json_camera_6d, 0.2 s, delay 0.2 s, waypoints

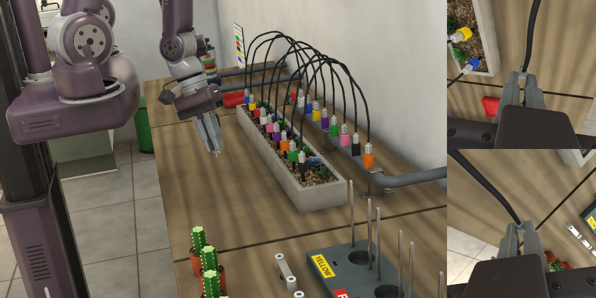R -20 -10 1168, 34 93 12, 83 -24 -50, 11. L -68 -213 1617, 32 82 48, -95 27 16, 11. Base. Camera 589, -12 -92 -37
{"right": {"position": [-0.020, -0.010, 1.168], "rotation": [0.436, -0.273, 0.857, 0.832, -0.240, -0.500], "gripper": 0.011}, "left": {"position": [-0.068, -0.213, 1.617], "rotation": [0.000, 0.503, -0.864, -0.949, 0.272, 0.159], "gripper": 0.011}, "base": [0.000, 0.000, 0.000]}

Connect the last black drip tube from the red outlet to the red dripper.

{"right": {"position": [-0.004, -0.074, 1.240], "rotation": [0.489, -0.494, 0.719, 0.745, -0.191, -0.639], "gripper": 0.000}, "left": {"position": [-0.031, -0.268, 1.659], "rotation": [0.101, 0.260, -0.960, -0.912, 0.410, 0.015], "gripper": 0.000}, "base": [0.000, 0.000, 0.000]}
